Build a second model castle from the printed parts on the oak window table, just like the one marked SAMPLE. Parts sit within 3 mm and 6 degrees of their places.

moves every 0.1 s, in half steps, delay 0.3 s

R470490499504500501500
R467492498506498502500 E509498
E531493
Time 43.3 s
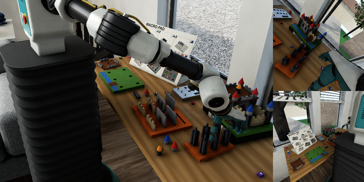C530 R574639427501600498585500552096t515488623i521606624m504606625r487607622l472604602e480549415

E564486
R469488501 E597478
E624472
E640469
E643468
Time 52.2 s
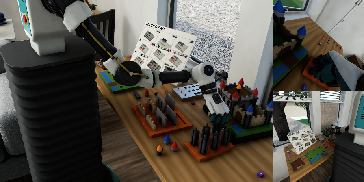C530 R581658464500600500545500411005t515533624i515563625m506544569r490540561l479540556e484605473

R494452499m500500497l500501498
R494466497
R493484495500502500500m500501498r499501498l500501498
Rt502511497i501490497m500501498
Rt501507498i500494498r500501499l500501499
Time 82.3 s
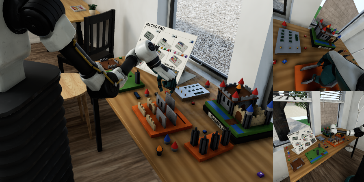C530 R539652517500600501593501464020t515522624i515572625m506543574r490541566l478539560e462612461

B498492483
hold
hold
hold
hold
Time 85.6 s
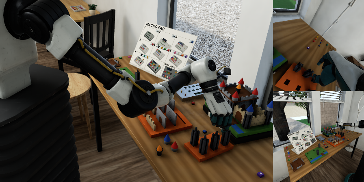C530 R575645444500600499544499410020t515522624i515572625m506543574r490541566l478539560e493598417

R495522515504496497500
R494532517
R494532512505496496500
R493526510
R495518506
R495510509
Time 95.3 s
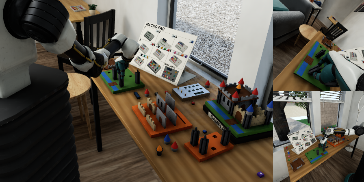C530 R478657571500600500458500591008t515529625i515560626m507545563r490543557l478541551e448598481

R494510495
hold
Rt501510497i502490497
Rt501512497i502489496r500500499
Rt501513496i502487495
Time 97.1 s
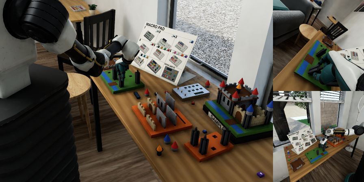C530 R479660571500600500458500591012t515527624i515563626m507545563r490543556l478542551e448598481

R492490494t500502500l501499504
R491470495m500499505r500500502l501499504
R493450496i500499500r500500502
R499438493r500500502l500500502
R508438484500502500500r500500502
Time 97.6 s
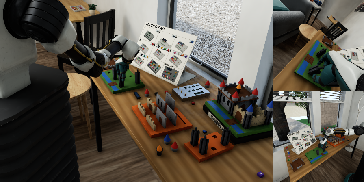C530 R479658571500600500458500591021t515522624i515572625m507544573r490541562l479539557e448598481

R523452472500512500500r500500502
R541474456500522500500
R556496439500528500500r500499501
R569508427498534499500
R573514423498534499500
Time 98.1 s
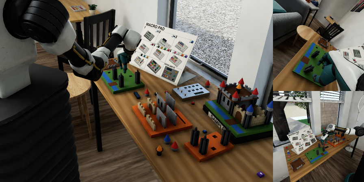C530 R483645567500600501463499593020t515522624i515571625m507543574r490541565l478539559e448601478

R575514424500536500500
R572516425500534500500
R573516423498536499500
R573516423498534499500
R575516424500534500500
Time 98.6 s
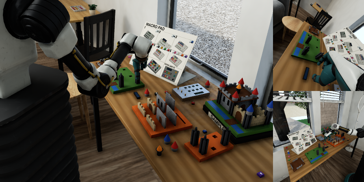C530 R502646549500600501493499600020t515522624i515571625m507543574r490540566l478539560e454611463

R571514426500534500500
R563512433498532499500
R547510448499524497500
R529508465499514497500
R511504483500506500500
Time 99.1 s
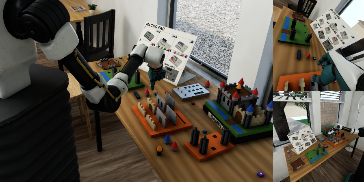C530 R522650530500600501524499597020t515522624i515571625m507543574r490540566l478539560e465615444

R499500497500502500500
hold
hold
R494502499
hold
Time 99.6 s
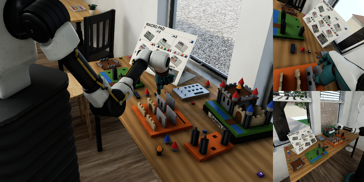C530 R528651524500600501533499594020t515522624i515571625m507543574r490540566l478539560e469615437

hold
R492504498
hold
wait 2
B499499500
B496496500
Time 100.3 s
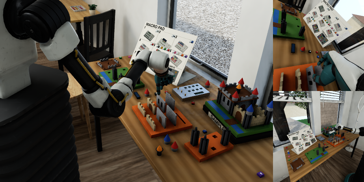C530 R528652523500600501533499594020t515522624i515571625m507543574r490540566l478539560e468615437

B490490500
B483483501
B478477501
B475474501
B474472501
B476474501
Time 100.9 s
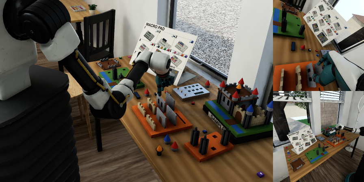C530 R529652519500600500533500594020t515522624i515571625m507543574r490540566l478539560e470615431

B479478501
B484484501
B490490501
hold
hold
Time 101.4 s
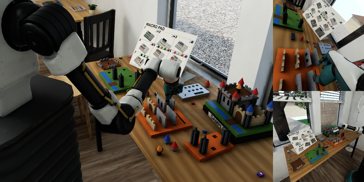C530 R537652501500600501533499595020t515522624i515571625m507543574r490540566l478539560e477615415

hold
hold
hold
R517494475500510500500
R540492458500518500500
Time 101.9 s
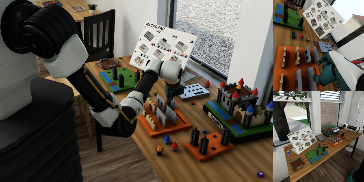C530 R537652499500600500532500595020t515522624i515571625m507543574r490540566l478539560e478615412

R561492439500526500500
R572492431500532500500
R578490423500536500500
R578490423498536499500
R578490423498534499500
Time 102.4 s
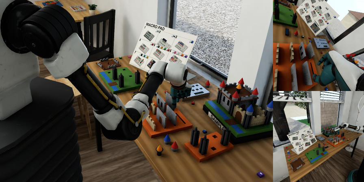C530 R545650491500600501543499590020t515522624i515571625m507543574r490540566l478539560e483613405

R576490422498534499500
R577488421498536499500
R577490421498536499500
R576488422500534500500
R572488427500532500500
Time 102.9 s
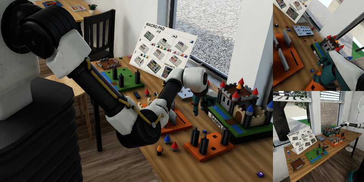C530 R566648472500600501568500573020t515522624i515571625m507543574r490540566l478539560e495605390

R557490437499528497500
R540492453499520497500
R517494473499510497500
hold
R497496494498502499500
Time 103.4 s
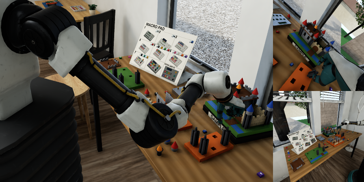C530 R586646454499600501587500550020t515522624i515571625m507543574r490540566l478539560e503596383

hold
hold
hold
hold
hold
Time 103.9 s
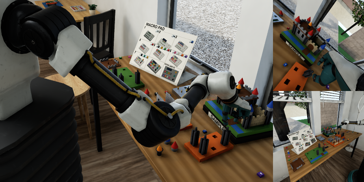C530 R589645452500600500589500546020t515522624i515571625m507543574r490540566l478539560e504595383

R497496494
hold
R497494494
hold
R497496494
hold
R494506495
R487520495501502498500
R484534496
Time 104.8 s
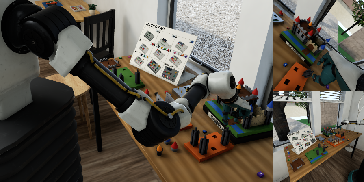C530 R589645452500600500589500546020t515522624i515571625m507543574r490540566l478539560e504595383

R487542495
R493540496
R496534495
R494526495
R494520495
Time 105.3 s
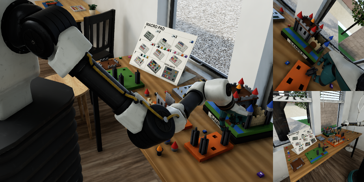C530 R587653452500600500589500545020t515522624i515571625m507543574r490540566l478539560e501599384

R494514495
hold
hold
hold
hold
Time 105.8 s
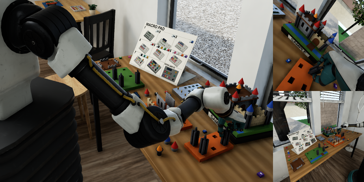C530 R587660452500600500589500546020t515522624i515571625m507543574r490540566l478539560e499601387

Rt500504500i500495500
hold
Rt500504500i500495500
Rt500504500i500495500
Ri500495500
Rt500504500i500495500
Rt500504500i501495500
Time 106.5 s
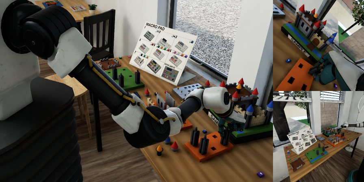C530 R587660452500600500589500545013t515527624i515566625m507543574r490540566l478539560e499602388

Rt500501500i500498500
Rt500506498i501493497m500500499r500500499l500500499
Rt501513496i502487495m500500497r500500497l501500497
R496492495t502517495i503484494
R496472495m500500497r500500497l501501497
